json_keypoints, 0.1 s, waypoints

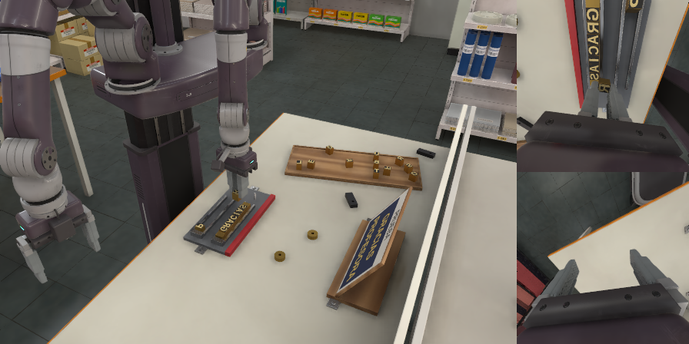R 293 -521 173, -1 1 -100, 0 100 1, 94. L 281 -72 73, 0 2 -100, -99 -11 0, 19. Base. Camera 945 -686 751, -57 59 -57, 73 69 -2
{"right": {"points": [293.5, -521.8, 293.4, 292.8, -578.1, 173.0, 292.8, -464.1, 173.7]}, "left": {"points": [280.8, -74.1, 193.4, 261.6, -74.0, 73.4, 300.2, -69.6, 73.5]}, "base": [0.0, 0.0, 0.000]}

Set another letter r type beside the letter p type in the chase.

{"right": {"points": [293.6, -520.6, 293.4, 293.5, -577.7, 173.4, 293.5, -463.7, 173.3]}, "left": {"points": [268.8, -170.2, 187.1, 259.2, -172.0, 67.1, 278.5, -166.9, 67.1]}, "base": [0.1, 0.1, 0.000]}
